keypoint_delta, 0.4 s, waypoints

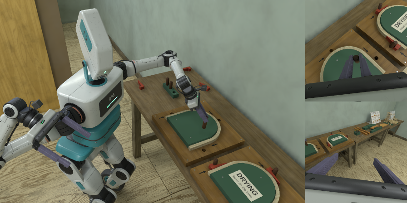R -248 754 666, 83 50 -26, -34 8 -94, 128. L 320 984 1104, 55 83 -9, -17 0 -99, 20. Base. Camera 1157, 2 62 78, 100 -3 0

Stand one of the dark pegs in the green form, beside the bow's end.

R500500500 L505537412494499496495499455 B500500500
